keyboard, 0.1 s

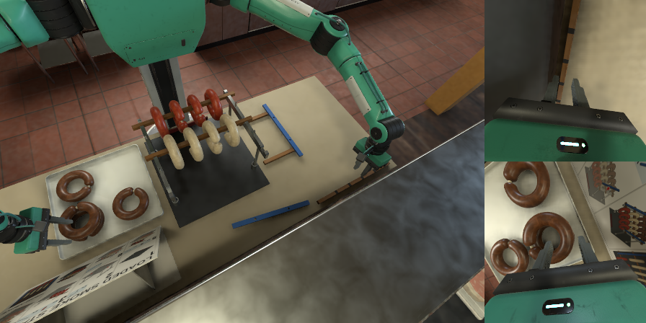R -481 769 152, 32 94 15, 22 8 -97, 50. L 504 764 396, 8 98 -17, -47 19 86, 26. Base. Camera 864, 6 88 48, 100 -7 0

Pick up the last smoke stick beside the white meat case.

L> d6 f15 s2
